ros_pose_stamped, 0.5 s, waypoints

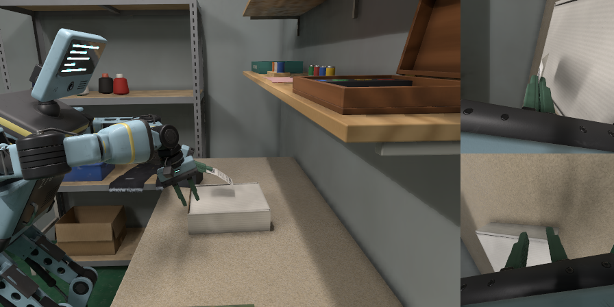R 623 -205 156, 33 7 -94, -92 -20 -33, 30. L 669 23 172, 94 3 -35, -35 -1 -94, 0. Base. Camera 736 -1146 561, 1 96 -27, 100 -1 -1
right_pose: {position: {x: 0.6226, y: -0.2048, z: 0.1556}, orientation: {x: -0.767, y: 0.619, z: -0.105, w: 0.133}}
right_gripper: {position: 0.0301}
left_pose: {position: {x: 0.6693, y: 0.0227, z: 0.1716}, orientation: {x: -0.592, y: 0.571, z: -0.396, w: 0.410}}
left_gripper: {position: 0.0004}
base: {forward: 0.0000, left: 0.0000, turn_left: 0.000}

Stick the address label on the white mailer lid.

right_pose: {position: {x: 0.6227, y: -0.2049, z: 0.1551}, orientation: {x: -0.766, y: 0.620, z: -0.105, w: 0.133}}
left_pose: {position: {x: 0.6725, y: -0.0092, z: 0.1686}, orientation: {x: -0.602, y: 0.571, z: -0.385, w: 0.406}}
left_gripper: {position: 0.0028}
